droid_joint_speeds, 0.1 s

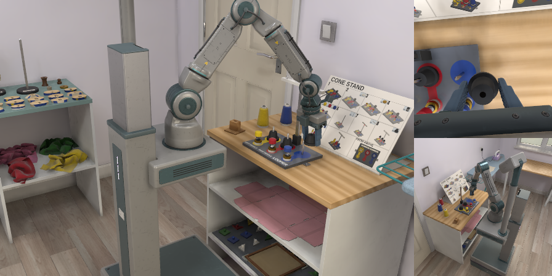R joints 16 29 -21 115 30 33 -58, 480 -245 860, 17 0 -99, -1 -100 0, 53. Torso joints 467. Base. Camera -706 -1329 1524, 50 77 -39, 84 -54 1

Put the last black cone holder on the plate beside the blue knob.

[-0.27, -0.05, 0.03, 0.13, -0.03, -0.13, 0.29, 0.61, 0.000, 0.000, 0.000, 0.00]
